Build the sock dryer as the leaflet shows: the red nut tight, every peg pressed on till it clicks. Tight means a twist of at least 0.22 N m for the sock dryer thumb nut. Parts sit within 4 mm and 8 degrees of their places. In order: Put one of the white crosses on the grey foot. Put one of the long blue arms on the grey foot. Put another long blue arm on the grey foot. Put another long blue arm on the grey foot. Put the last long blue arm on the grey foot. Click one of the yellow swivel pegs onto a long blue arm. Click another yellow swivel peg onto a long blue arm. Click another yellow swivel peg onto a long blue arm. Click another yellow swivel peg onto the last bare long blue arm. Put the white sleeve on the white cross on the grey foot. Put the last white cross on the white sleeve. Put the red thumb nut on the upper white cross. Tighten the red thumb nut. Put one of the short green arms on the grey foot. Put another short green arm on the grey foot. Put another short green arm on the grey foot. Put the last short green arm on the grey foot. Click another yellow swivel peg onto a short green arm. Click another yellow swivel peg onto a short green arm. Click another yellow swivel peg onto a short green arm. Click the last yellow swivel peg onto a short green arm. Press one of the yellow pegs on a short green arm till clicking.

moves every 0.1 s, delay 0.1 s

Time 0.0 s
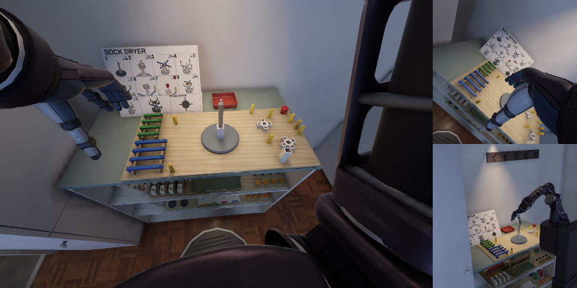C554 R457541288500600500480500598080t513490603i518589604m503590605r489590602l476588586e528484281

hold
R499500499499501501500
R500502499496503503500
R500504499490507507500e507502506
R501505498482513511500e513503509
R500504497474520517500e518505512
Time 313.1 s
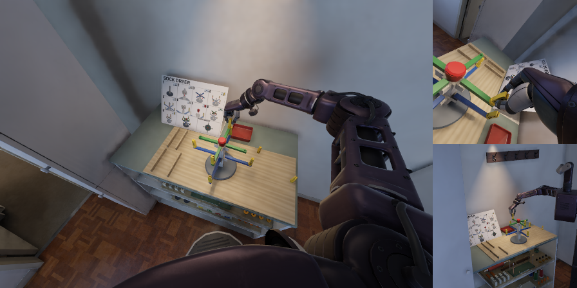C554 R516615367496600498407497537011t513522604i513554606m506537554r492535548l482535543e579558310

Rt500498500i500505500r500499505l500499503
R499499498m500500506r500499504l500499505
hold
Rm500500504r500500502l501499503
R499497499l501499502
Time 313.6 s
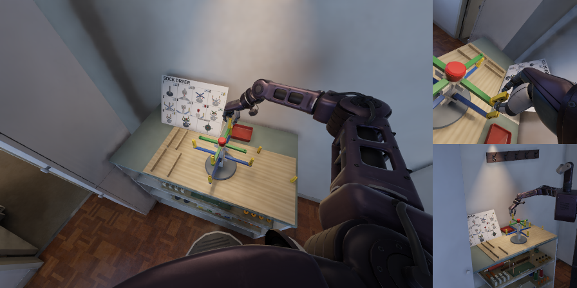C554 R516615367496600498407497537013t513521604i513557606m506537561r492534553l482533549e579558310

R499492499r500500502
R501485499500501500500l500500501
R503479498500502500500r500500502
R509477497500504499500
R516479497500506499500
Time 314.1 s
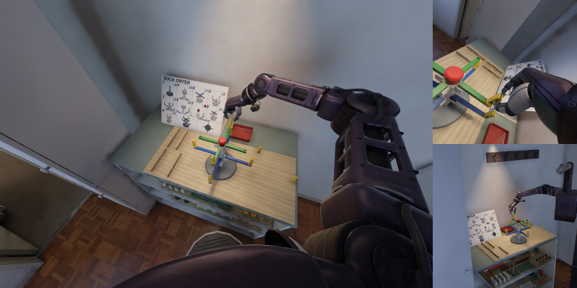C554 R519607366496600498409497541013t513521604i513557606m506536562r492534555l482533550e582554308

R525490497500509499500
R532506497500512499500
R536522497500514499500e521503483
R537535497500515499500e519507483
R536544497500515499500e514512487
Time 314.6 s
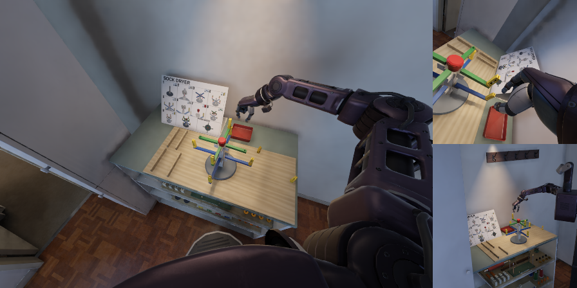C554 R535615366497600499420498560013t513521604i513557606m506536562r492534555l482533550e591554301

R534549496500514498500
R534550496501513498500
R534550497501514498500
R533549497500513499500
R531548497500512499500
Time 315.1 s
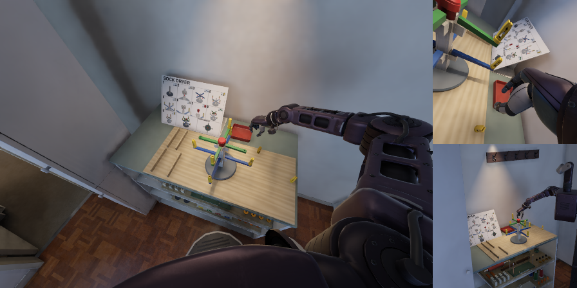C554 R553640365499600499436500577013t513521604i513557606m506536562r492534555l482533550e595563297

R527544497500511499500
R521536498501509499500
R515526498501506499500e496511501
R509517499501504499500e496507502
R504508499
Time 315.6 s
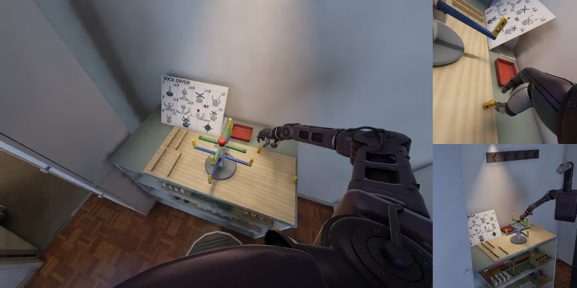C554 R561654364500600500445500584013t513521604i513557606m506536562r492534555l482533550e593570296

R500504499
hold
hold
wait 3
R498498499
hold
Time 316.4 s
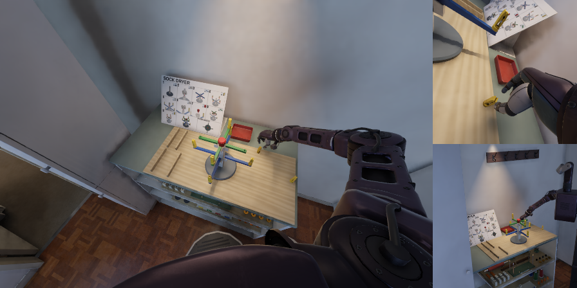C554 R562655365500600500445500584013t513521604i513557606m506536562r492534555l482533550e593571296

hold
hold
R498503499500501500500
R498507499
R498514499500502500500
R498519499500502500500
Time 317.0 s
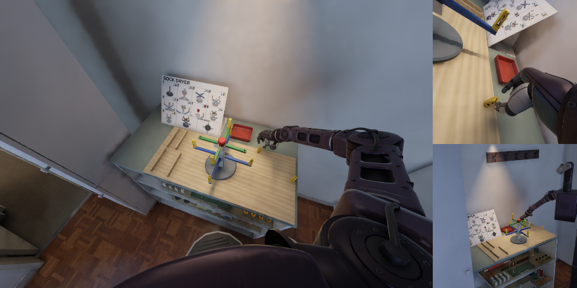C554 R561657365500600500446500584013t513521604i513557606m506536562r492534555l482533550e591573297

R498520499
R499517499
R499511499
R499506499
R499502499
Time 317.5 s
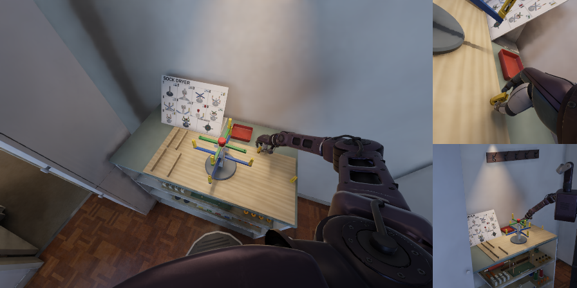C554 R561666365500600499448500585013t513521604i513557606m506536562r492534555l482533550e588579297

hold
hold
Rt499505500i500494500
hold
Ri500493500
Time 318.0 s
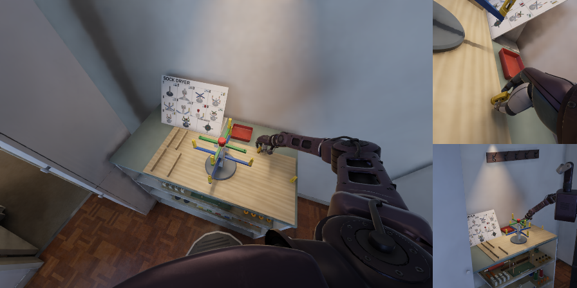C554 R561666365500600499448500585007t513524604i513553606m506536562r492534555l482533550e588580297

Rt500504500i500493500
Rt500504500i501493500
Rt500504500i501493499
Rt500504499i501494498
Rt501509497i502490496m500500499r500500498l500500498
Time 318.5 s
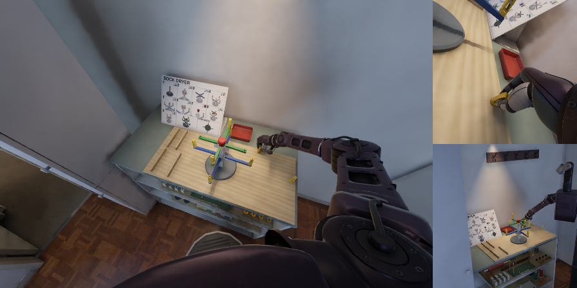C554 R561666365500600500448500585003t512526605i513547606m506536562r492534555l482533550e588580297

Rt501513495i502487494m500500497l501500498
Rt502513495i502488495r500500497
Rt502514496i502487496m500500497l501500498
Rt502513496m500500497r500500498
Rr500500498l500500498
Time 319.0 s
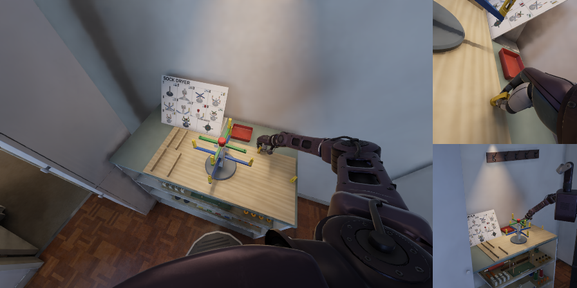C554 R561666365500600500448500585001t512528604i513547606m506536558r492534552l483533547e588580297

hold
R497497498499501499500i503486494m500500497r499500498l500500498
R496494497497502498500
R492488495494504496500r500500498l500500498
R489480491490507495500
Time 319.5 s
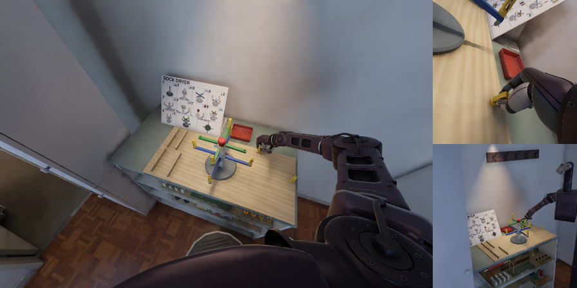C554 R559663364503600494451507587001t512528604i516547606m506536554r492534549l482533544e587575299

R485470488487511494500m500501499r500501498l500501499e499464514
R482461484485515494500e503465507
R480454480486518494500
R478449477489519496500
R477448476494520499500t504512496r500501499l500501499
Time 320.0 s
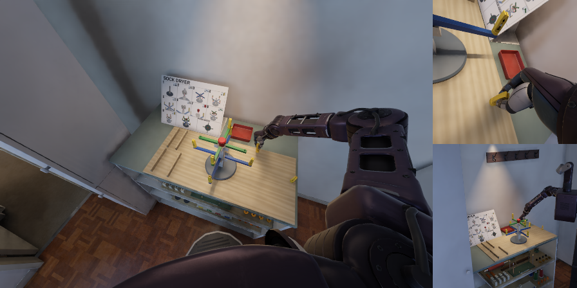C554 R552645356507596474474527593001t512528604i516547606m506537553r492535548l482534544e590558302

R475447475499520501500
R476447474503520501500
R475447473507521501500e512481488
R475452473509521500500e504484495
R474460472511521499500e497485502
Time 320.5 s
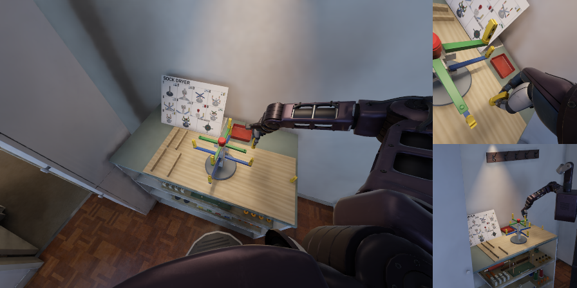C554 R540620344497598481507520598002t513527604i516546606m506537553r492535547l482535543e595548297

R475470474512519499500e489486509
R478480477511517498500e482485515
R482488482509513498500e478483517
R487496488506509498500e477481516
R493499493503506499500t504513496i500487495r500501500e481483511
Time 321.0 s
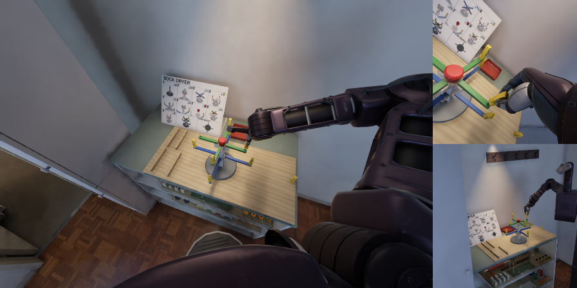C554 R531611334496600500534501594002t513527604i516546606m506537553r492536547l482535543e587540304

R497500496
hold
hold
hold
Rt500513496i502488496
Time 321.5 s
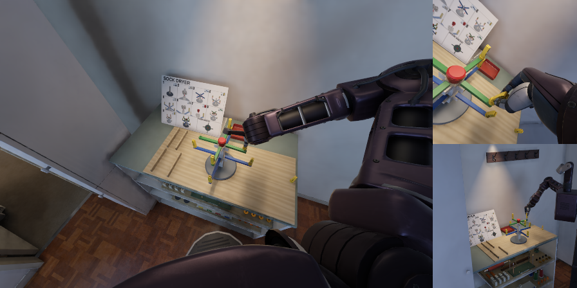C554 R531611334496600500535501594002t516527604i513547606m506537553r492536547l482535543e585538305

hold
hold
R499500500t499513496i502486495
hold
hold
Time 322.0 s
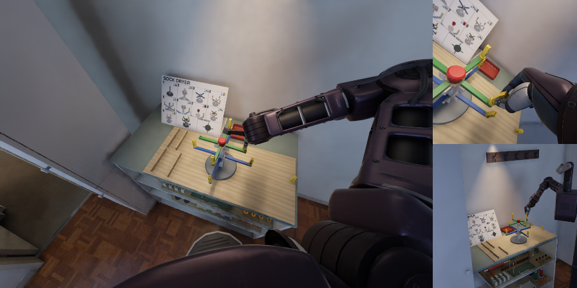C554 R531611334497600500535502594002t515528604i513547606m506537553r492536547l482535543e585538305

hold
R499500498502497499500
R499500498503494498500
R500501498503492497500
R499501499503490497500
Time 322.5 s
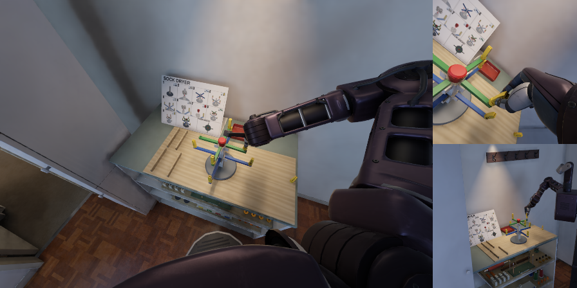C554 R531612334499600502529498596002t515528604i513547606m506537553r492536547l482535543e585538305

R499501499504491497500t499512496
R499501498503492498500
hold
R499500499501498500500
hold
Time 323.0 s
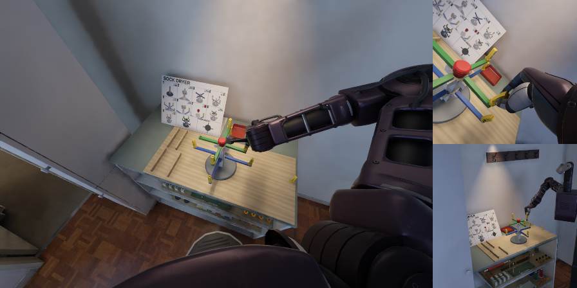C554 R531612334501600506518493598002t513528604i513547606m506537553r492536547l482535543e587539304

R499499499
hold
R499499499500501500500
R499500500500503500500
R499500500500506501500e495497503
R499500500500507501500
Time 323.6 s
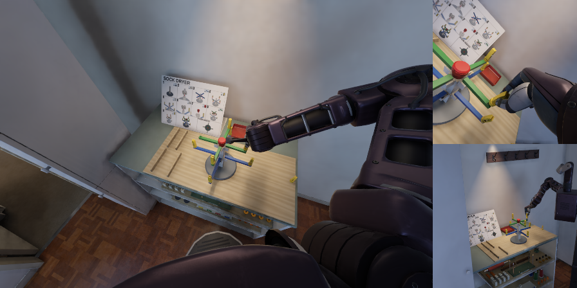C554 R531612334500600507524494597002t513528604i513547606m506537553r492536547l482535543e586539305

R499501500501506501500e493496504
R498504499
R498505499500501500500
R499506499
R500506499
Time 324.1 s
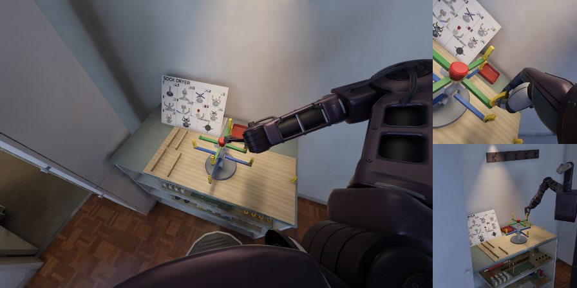C554 R531614334500600507528493596001t513528604i513547606m506537553r492536547l482535543e583539306

R500506498
R501506498
R501507498
R501508499t500512496i503485494
R500509499
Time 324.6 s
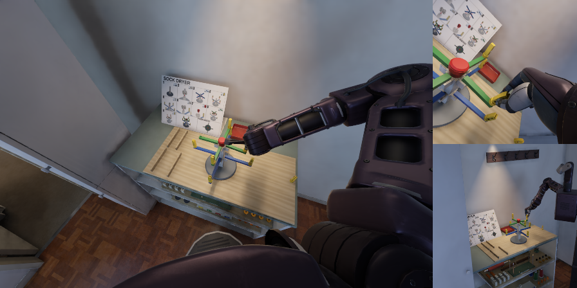C554 R532617334500600507528493596001t513528604i514547606m506537553r492536547l482535543e584540307

R500509499
R500509499
R499500500
hold
hold
